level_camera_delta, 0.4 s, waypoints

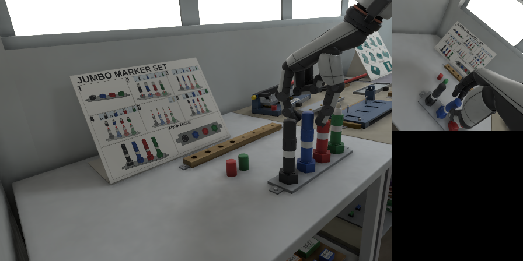R 227 179 562, -2 100 0, -77 -1 64, 33, tips 21 39 177, 34 93 178, 9 94 178, -14 58 92, -30 54 84. Base. Camera 1167, -3 32 95, 100 10 0

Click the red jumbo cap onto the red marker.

R489459501500500500507t501496500i500504500m500504500r500500501l500500500 B500500500
